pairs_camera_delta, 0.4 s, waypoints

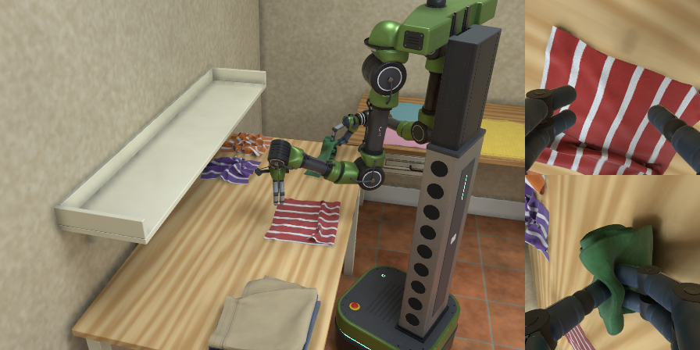R 342 -164 2409, -70 70 15, 65 53 55, 2, tips 0 -8 142, 12 10 145, -12 11 145. L 58 79 1920, 2 86 51, -6 -50 86, 60, tips 0 39 145, 12 -38 147, -12 -38 147. Base. Camera 1182, -2 -86 -51

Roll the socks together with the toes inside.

R: position x=+23 y=+7 z=+12 rotation rx=-0.4 ry=-0.1 rz=+0.6 grip=-2 thumb thumb_x=+0 thumb_y=+18 thumb_z=-9 index index_x=+0 index_y=-14 index_z=-6 middle middle_x=+0 middle_y=-16 middle_z=-7 | L: position x=+0 y=+0 z=+0 grip=+1 thumb thumb_x=+0 thumb_y=+0 thumb_z=+0 index index_x=+0 index_y=-1 index_z=+0 middle middle_x=+0 middle_y=+0 middle_z=+1 | base forward=+0 left=+0 turn_left=+0.0
